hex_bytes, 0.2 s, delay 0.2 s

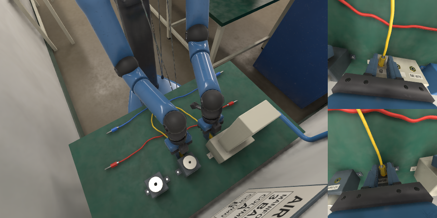R 49 714 158, 13 97 -22, 86 1 51, 28. L 181 713 237, 14 96 -23, 86 0 51, 28. Base. Camera 767, -3 89 46, 100 3 0

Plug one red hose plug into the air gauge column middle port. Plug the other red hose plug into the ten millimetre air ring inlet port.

7FE7FF7DB800800800B4F8017FF7E2800800800B4F800800800
